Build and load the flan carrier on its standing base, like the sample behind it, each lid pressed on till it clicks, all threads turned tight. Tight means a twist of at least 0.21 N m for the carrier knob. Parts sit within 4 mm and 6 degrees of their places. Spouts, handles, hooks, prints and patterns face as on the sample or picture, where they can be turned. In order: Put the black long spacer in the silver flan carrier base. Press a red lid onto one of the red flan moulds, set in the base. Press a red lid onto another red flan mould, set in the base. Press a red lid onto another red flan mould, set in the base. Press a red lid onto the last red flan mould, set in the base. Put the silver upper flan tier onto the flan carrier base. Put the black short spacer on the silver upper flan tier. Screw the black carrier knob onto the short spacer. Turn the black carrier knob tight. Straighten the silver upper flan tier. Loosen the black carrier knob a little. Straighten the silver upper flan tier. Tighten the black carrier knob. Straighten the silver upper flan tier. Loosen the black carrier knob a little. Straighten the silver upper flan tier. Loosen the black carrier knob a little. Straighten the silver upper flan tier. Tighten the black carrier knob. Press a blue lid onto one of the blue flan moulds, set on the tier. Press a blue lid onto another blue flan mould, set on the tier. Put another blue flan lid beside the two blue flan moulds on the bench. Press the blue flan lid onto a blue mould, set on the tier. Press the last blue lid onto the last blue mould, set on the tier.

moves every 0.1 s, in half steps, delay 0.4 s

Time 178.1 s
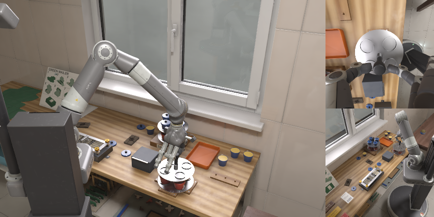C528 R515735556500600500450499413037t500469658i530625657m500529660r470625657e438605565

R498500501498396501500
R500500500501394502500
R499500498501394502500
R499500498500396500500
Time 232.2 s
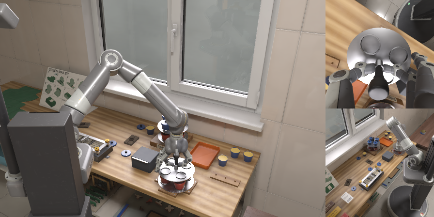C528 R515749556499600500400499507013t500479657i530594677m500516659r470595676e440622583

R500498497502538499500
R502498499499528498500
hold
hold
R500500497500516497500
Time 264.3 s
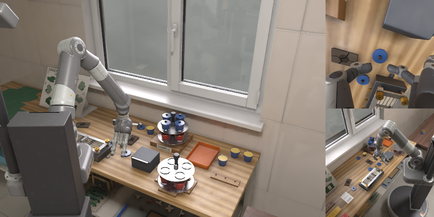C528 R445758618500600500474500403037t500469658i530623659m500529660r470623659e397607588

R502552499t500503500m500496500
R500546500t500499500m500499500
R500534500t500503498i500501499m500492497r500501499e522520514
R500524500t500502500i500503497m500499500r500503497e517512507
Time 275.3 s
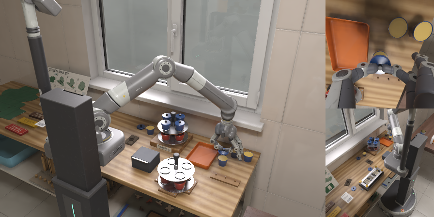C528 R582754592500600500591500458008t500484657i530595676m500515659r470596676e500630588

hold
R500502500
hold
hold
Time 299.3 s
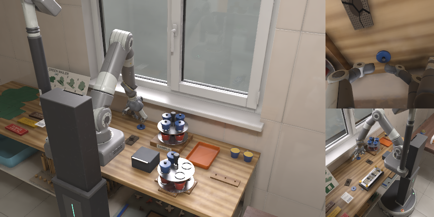C528 R461757685517597517429500571022t500476657i530625657m500522659r470622659e449607618

R503502500
R505516504
R506532505
R509548509502500499500
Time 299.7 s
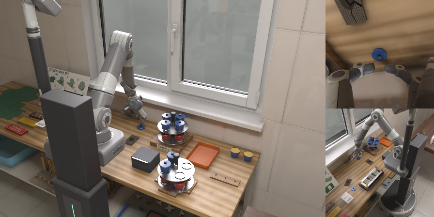C528 R460757689518597518429500570022t500476657i530625657m500522659r470622659e449609620

R510554510
R509546509
R506534505
R505522504
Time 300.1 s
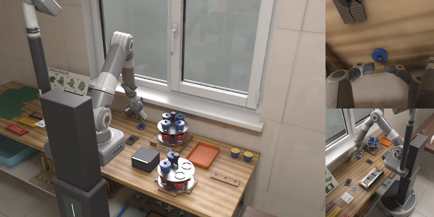C528 R461761689518597518429500570022t500476657i530625657m500522659r470622659e449611623

R502516503
hold
R502504499m500500501
Rt500500501
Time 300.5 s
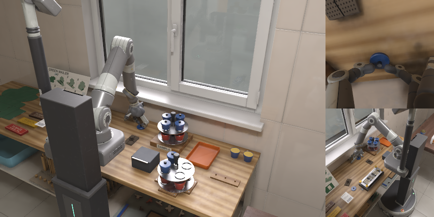C528 R463771691518597518429500570022t500476657i530625657m500522659r470622659e448618629

Rm500501501
Rt500503501m500497501r500503498
Rt500504501m500496501
hold
Rt500503501m500496501
Rt500503501m500496501
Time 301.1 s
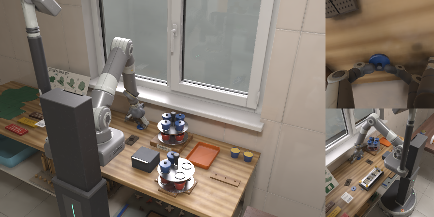C528 R463773692518597519429500570022t500476657i530625657m500522659r470622659e448620631

Rm500495500
Rt500503500m500495500
Rt500503500m500500501
Rt500500501m500501500
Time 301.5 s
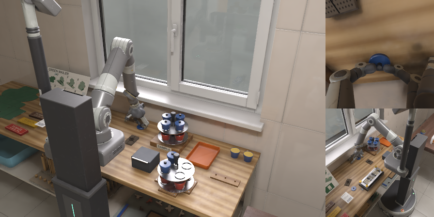C528 R464773692518597519429500570015t500480657i530625657m500518660r470624657e448620631

Rt500502499i500498501m500494497r500498502
Rt500506496i500495505m500487493r500493506
Rt500509495i500493506m500481490r500493506
R499500498i500492506m500483491r500492506
R496484498t500509496i500492506m500483491r500492506
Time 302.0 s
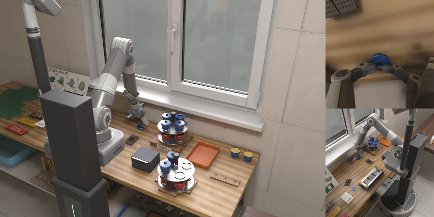C528 R464772692518597519429500570010t500482658i530625657m500516660r470625657e448619631

R489466495i500492506r500492506
R474438491t500508496i500492505m500485492r500492505
R460418484t500505497i500492505m500491495r500492505
R453406482t500504498i500492505m500492496r500492505
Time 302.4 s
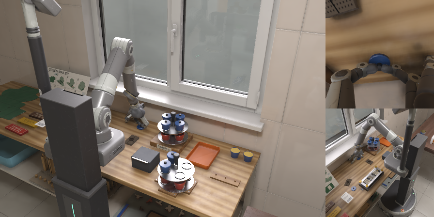C528 R463773692518597519429500570007t500483657i530618662m500513659r470617663e448620631

R452406480500502500500t500505498i500492505m500490495r500492505
R457416484500504500500t500507497i500492505m500488494r500492504
R463430485498510501500t500508496i500494503m500487492r500495502e487462453
R469440487498522501500t500509495m500485491r500497501e486470463
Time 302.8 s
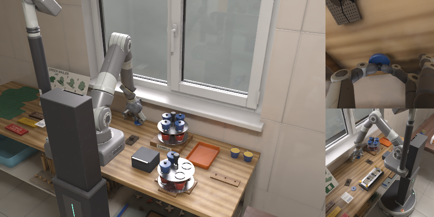C528 R458760690518596519429500570007t500483657i530608669m500513660r470607670e446610623

R474446487498530501500t500510495m500483490r500497501
R476446483498536501500i500498501
R479446480500538500500t500511495i500497501m500482490
R486448476500538500500
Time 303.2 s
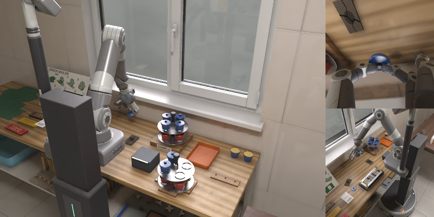C528 R449742686519596519431499573007t500483657i530599675m500513660r470598675e441599611

R489450471497538500500
R495452465497536500500
R501454460498536501500
R508460455500538500500
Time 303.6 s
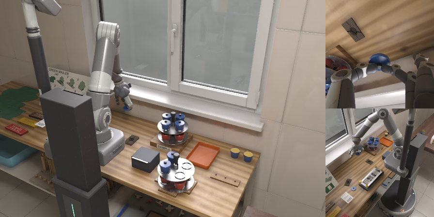C528 R444730682523596514452499588007t500483657i530596676m500513660r470595676e436593603

R516466453500538500500
R520474452498538501500
R526480450497536500500
R531486449497536500500
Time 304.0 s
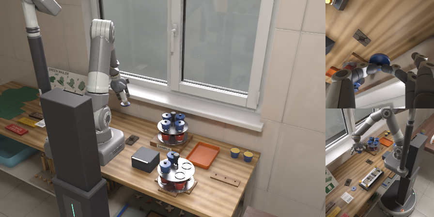C528 R442719675525597506479499598006t500483657i530594676m500513660r470595676e431589595

R533488450500538500500
R535492449500538500500
R536494450498538501500
R536496450497536500500
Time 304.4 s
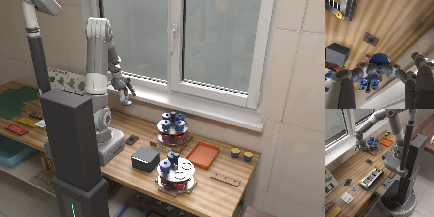C528 R446713664526597499508499600006t500483657i530594676m500513660r470595676e429585587

R537496452499536498500
R537494452500538500500
R537494452500538500500
R538494454499536498500
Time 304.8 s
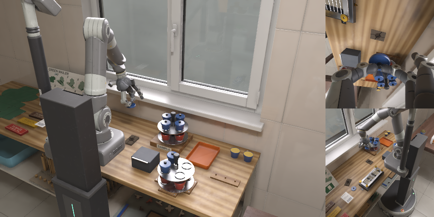C528 R454711652524597491536499593006t500483657i530594676m500513660r470595676e428584581

R538494454497536500500
R538494454498538501500
R541494454500538500500
R542492456500536500500t500509495m500483490r500499501
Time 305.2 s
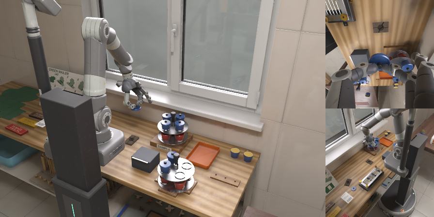C528 R462710641521597485561499579006t500483657i530594676m500513660r470595676e428583576

R543490457500536500500m500484491
R545488459499536498500m500483490
R546488461499538498500t500506497i500499500m500488493r500499500
R546488461500538500500t500507496m500487492
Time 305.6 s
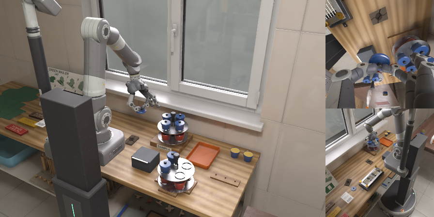C528 R470709631515597479581500559006t500483657i530594676m500513660r470595676e429582573

R543490460498536501500t500508496m500485491
R541488457497536500500m500486492
R540488455499536498500t500506497m500488493
R540488455500536500500t500507496i500501500m500487492
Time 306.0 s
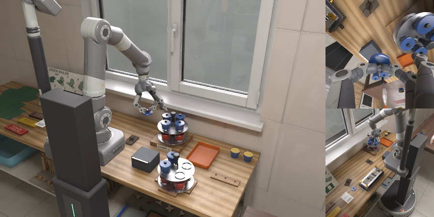C528 R480706621509597476594499533007t500483657i530594677m500513660r470594677e430582571

R543488457500538500500t500508496m500485491
R549490466499538498500m500486492
R554494472499536498500m500485491
R557494480500536500500t500510495m500483490
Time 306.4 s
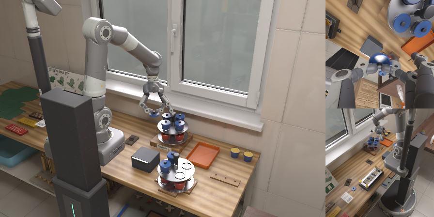C528 R489704612502597474600500506007t500483658i530593677m500513660r470594677e432582570

R559494486500536500500t500511494m500481488r500501500
R560496492500538500500
R561496494499536498500
R561496496499536498500
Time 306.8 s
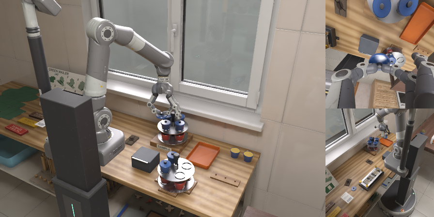C528 R499701604494597475597500477007t500483658i530594676m500513660r470594677e436583571

R559496498500538500500
R560498499500536500500
R562498501500536500500
R563498503500536500500
